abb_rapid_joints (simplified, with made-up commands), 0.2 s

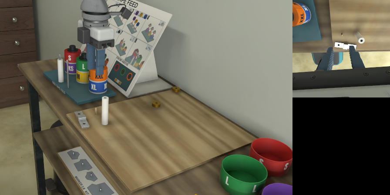R joints 32 22 127 1 31 -37, 404 -214 973, 0 1 -100, 8 -100 -1, 35. Torso joints 571. Camera 41 -984 1319, 51 73 -45, 84 -54 7
MoveAbsJ [32.0,22.3,127.3,0.5,30.6,-36.9], v10, fine, tool0;
g_MoveTo 34.7;
Set_torso [570.8];

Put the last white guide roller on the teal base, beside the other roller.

MoveAbsJ [36.1,27.0,123.5,-0.4,29.8,-40.1], v300, fine, tool0;
